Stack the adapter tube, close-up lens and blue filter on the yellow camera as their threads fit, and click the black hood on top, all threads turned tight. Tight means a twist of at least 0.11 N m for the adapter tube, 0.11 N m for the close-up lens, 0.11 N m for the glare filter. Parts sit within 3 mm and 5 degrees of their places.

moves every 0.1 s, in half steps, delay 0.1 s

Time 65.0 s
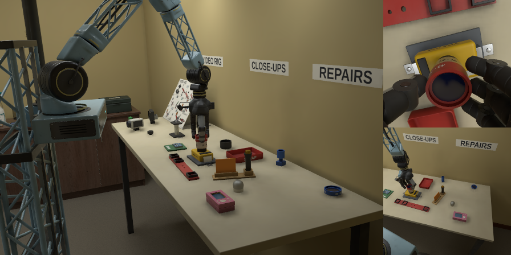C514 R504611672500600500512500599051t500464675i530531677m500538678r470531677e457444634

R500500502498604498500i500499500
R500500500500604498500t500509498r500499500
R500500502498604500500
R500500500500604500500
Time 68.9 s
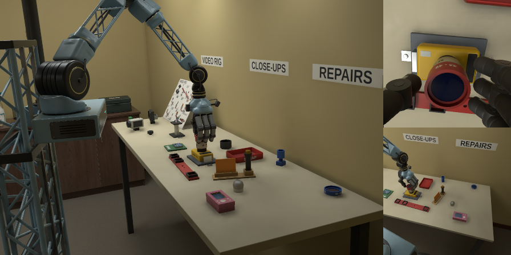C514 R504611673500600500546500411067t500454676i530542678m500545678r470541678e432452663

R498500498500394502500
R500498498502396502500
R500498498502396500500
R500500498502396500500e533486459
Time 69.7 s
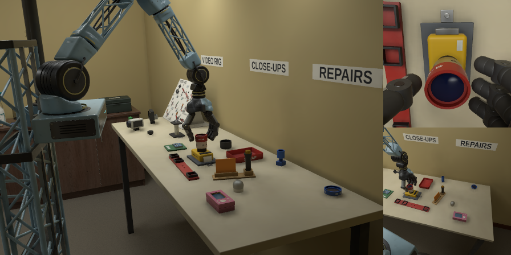C514 R504611673500600500593500538064t500455676i530542678m500543678r470542678e447445647

R502498500500396500500
R500498500502396500500
R500500498502396502500
R500500498500394502500
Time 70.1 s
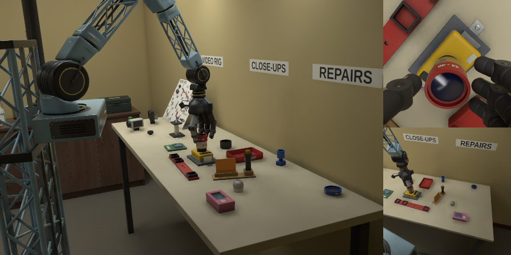C514 R504611673500600500544500590064t500455676i530542678m500543678r470542678e454444638

R500500500500394500500
R500500500500396500500e529502463
R500500498502396500500
R502500500500396502500
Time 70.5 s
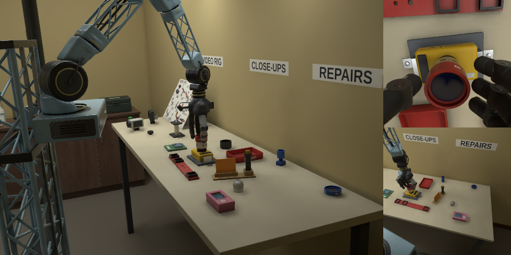C514 R504611673500600500472500596064t500455676i530542678m500543678r470542678e461444630

R502500500500396502500
R502500500500396500500
R500500500502402500500e527508463
R498500500502422500500
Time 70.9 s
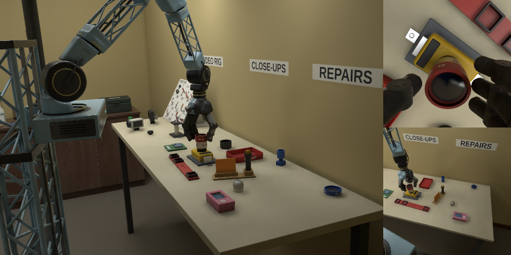C514 R505611673500600500410501545064t500455676i530542678m500543678r470542678e469446620

R500500500500446500500
R500500500500474500500
hold
hold
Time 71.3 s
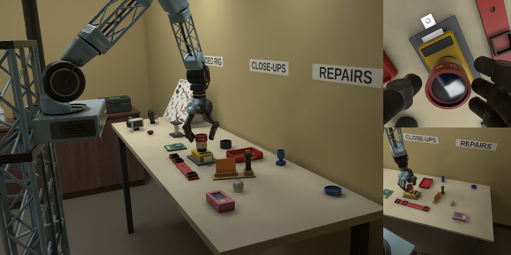C514 R505611673500600500401500513064t500455676i530542678m500543678r470542678e471447617

Rt500501500i500499500m500499500r500499500
R500498500500502500500t500505500i500495500m500495500r500496500
R500498500500504500500t500508500i500492500m500492500r500492500
R500500500500508500500t500511500i500489500m500489500r500490500
R500500500500522500500t500502500i500499500m500499500r500499500
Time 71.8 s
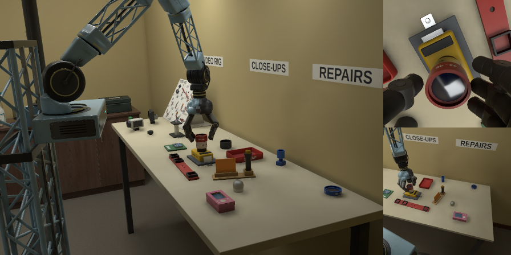C514 R505611673500600500401500515055t500459676i530537678m500538678r470538678e471447617

R500500500500542500500t500503499i500500499m500499499r500501500
R500500500500570500500t500505498i500501499m500497498r500501499
R498500500500592500500t500508497i500498499m500494498r500498499
R500500498500602500500t500507498
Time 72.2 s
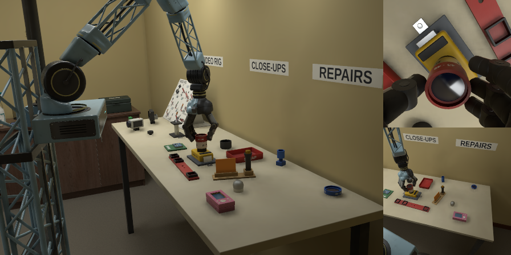C514 R505611673500600500413500549052t500462676i530535677m500538678r470536678e467445622

R498500500500604500500t500509498i500496500m500492499r500496500
R498498500498604500500
R498498500498604500500i500497500
R500498500498604500500i500498500m500491499r500498500e461496547
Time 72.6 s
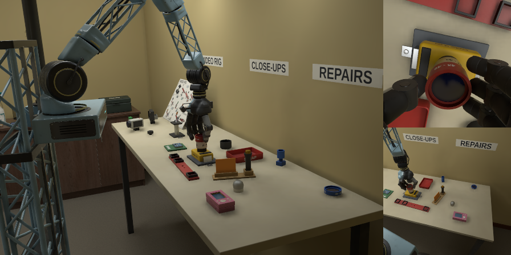C514 R504611672500600500468500595051t500463675i530531677m500538678r470532677e461444630

R500498500500604498500i500498500
R500500500498604498500t500509499m500490499r500498500
R500500500498604500500
R500500502498604500500i500499500
